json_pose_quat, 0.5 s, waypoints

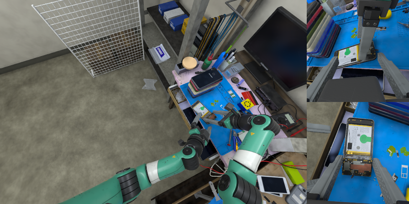R 509 -224 42, 25 40 -88, 85 -53 0, 61. L 459 -189 64, 81 -29 -51, -49 -81 -32, 80. Base. Camera 253 19 662, 34 12 -93, 34 -94 0
{"right": {"position": [0.509, -0.224, 0.042], "rotation": [0.116, -0.848, -0.472, -0.210], "gripper": 0.061}, "left": {"position": [0.459, -0.189, 0.064], "rotation": [0.011, -0.812, 0.309, -0.494], "gripper": 0.080}, "base": [0.000, 0.000, 0.000]}

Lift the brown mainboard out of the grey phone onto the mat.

{"right": {"position": [0.503, -0.254, 0.042], "rotation": [0.102, -0.872, -0.433, -0.204], "gripper": 0.056}}
